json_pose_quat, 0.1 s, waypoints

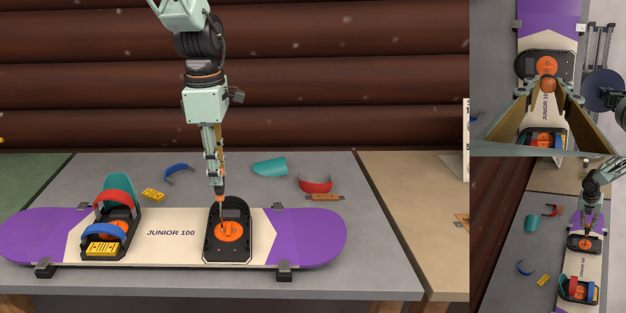R 620 -279 246, -2 -6 -100, -99 10 2, 32. Camera -93 -367 717, 86 5 -51, 4 -100 -3
{"arm": {"position": [0.620, -0.279, 0.246], "rotation": [0.027, 0.671, -0.741, 0.013], "gripper": 0.032}}

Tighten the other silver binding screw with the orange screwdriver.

{"arm": {"position": [0.619, -0.279, 0.247], "rotation": [0.024, 0.795, -0.606, 0.017], "gripper": 0.017}}
